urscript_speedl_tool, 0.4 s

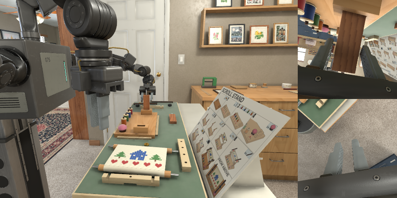R -110 135 336, -1 100 0, 82 0 -57, 18. L -18 268 1041, -8 50 -86, 100 -1 -9, 50. Base. Camera 399, 0 24 97, 100 1 0

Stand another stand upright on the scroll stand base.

speedl(in_tool([0.000, 0.000, 0.000, 0.00, 0.00, 0.00]), a=5) # right
rq_move(214) # right
speedl(in_tool([-0.043, 0.000, -0.024, 0.00, 0.00, 0.00]), a=5) # left
rq_move(139) # left
set_base([0.000, 0.000, 0.000])
